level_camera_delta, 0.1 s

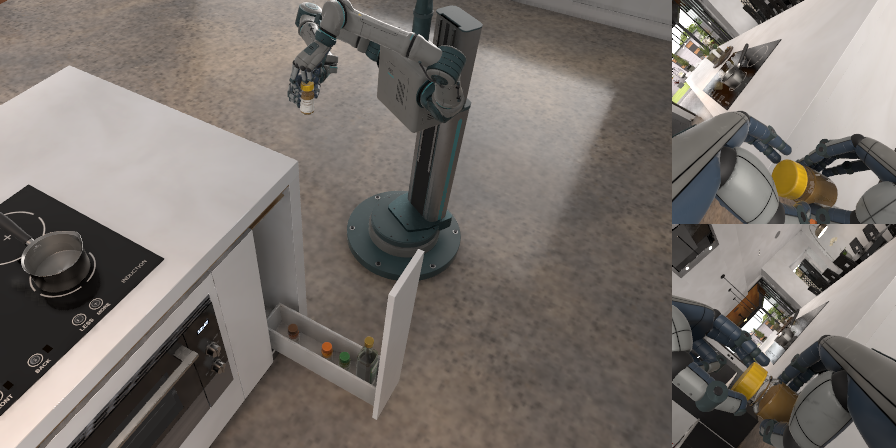R -87 990 1433, 22 1 -98, -97 -6 -22, 35, tips 16 19 122, 22 69 123, 5 69 123, -12 69 119, -27 66 108. L -83 944 1430, 1 100 -2, 82 1 57, 54, tips 15 -13 122, 24 -81 123, 6 -81 123, -8 -29 73, -18 -31 64. Camera 2006, 0 74 67, 100 -1 0

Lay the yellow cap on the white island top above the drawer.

R500500500500500500485t504542482i499477493m501486495r501493499l500500500 L501499501501549500499t500499500i499500500m501499500r500499503l500500505
